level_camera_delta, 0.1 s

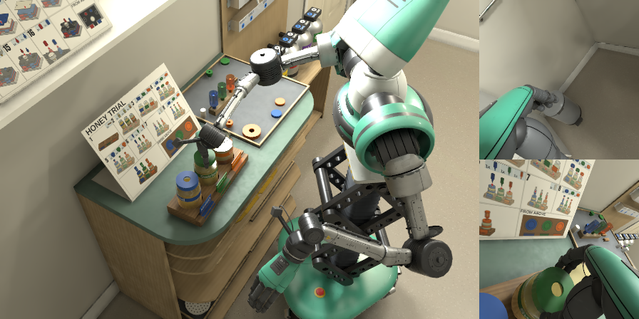R -124 1133 1032, -1 100 0, -24 0 97, 66, tips 16 6 124, 23 87 125, 6 87 125, -10 43 56, -22 42 51. L 72 1114 550, 1 100 -1, 79 0 61, 96, tips 15 12 123, 21 -106 124, 4 -106 125, -12 -107 122, -28 -104 102. Base. Camera 2083, 0 74 67, 100 1 0

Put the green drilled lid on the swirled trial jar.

R499501501500500500501t500499500i500501500m500501500r500500500l500500500 L500500500 B500500500
